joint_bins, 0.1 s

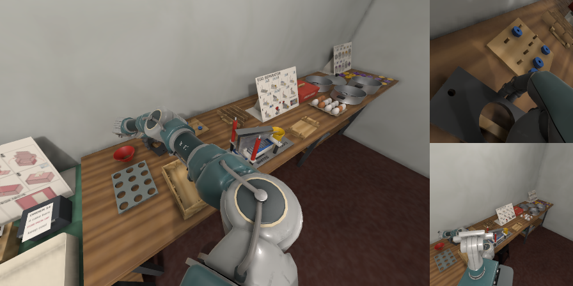R joints 83 30 -124 32 -97 78 -64, 644 -459 34, 0 0 -100, -27 -96 0, 75, tips 15 4 125, 24 94 126, 6 94 126, -10 43 56, -22 42 51. Torso joints 742. Base. Head -65 45. Camera 90 -78 625, 30 -64 -71, -91 -42 0

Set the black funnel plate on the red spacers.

139 133 127 140 126 135 129 161 128 128 128 128 128 128 128 128 128 128 128 128 128 128 128 128 128 128 128 128 128
